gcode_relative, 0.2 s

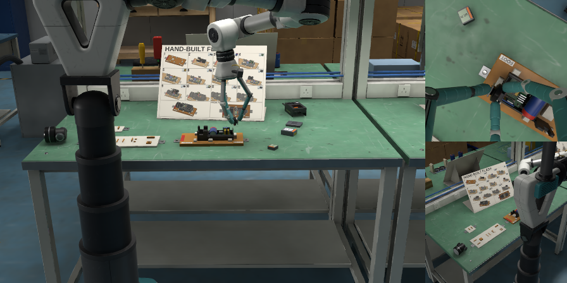R 380 -360 880, 1 -13 -99, -5 99 -13, 22, tips 0 -16 198, 16 8 199, -16 8 199. Base. Camera -1201 -416 1398, 93 8 -35, 8 -100 -2

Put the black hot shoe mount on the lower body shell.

G91 G1 X-0.2 Y-0.6 Z-8.5 A1.0 B0.7 C0.5 S7.0
